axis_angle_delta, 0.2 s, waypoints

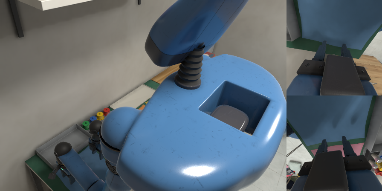R 465 -3 53, 3 -1 -100, 100 0 3, 50. L 468 198 52, 2 0 -100, -100 0 -2, 50. Base. Camera -189 536 1113, 46 -66 -60, -79 -61 7

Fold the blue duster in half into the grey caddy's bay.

right position: -0.1 -0.1 -3.0
left position: -0.1 -0.1 -2.9; rotation: 0.42 0.88 0.22 0.1
base: 0.0 0.0 0.0
